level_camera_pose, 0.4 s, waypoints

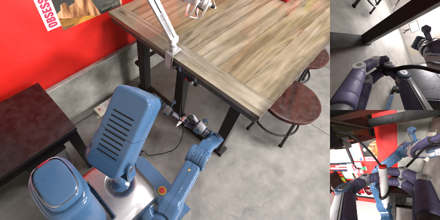R 152 1075 733, -77 -19 60, -17 98 9, 11, tips 0 -17 130, 12 11 130, -12 11 130. L 156 1219 789, 82 32 -48, -2 -82 -58, 0, tips 0 -13 137, 12 1 141, -12 12 140. Camera 1491, 3 81 58, 100 -3 0
R538769433423481560483598509011t500500500i500500500m500500500 L539805447582532452498418442000t500500500i500500500m500500500

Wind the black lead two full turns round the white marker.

R537770435429475566481597517000t500523483i500482488m500483490 L547811437588522457494416446000t500481484i500514491m500517488
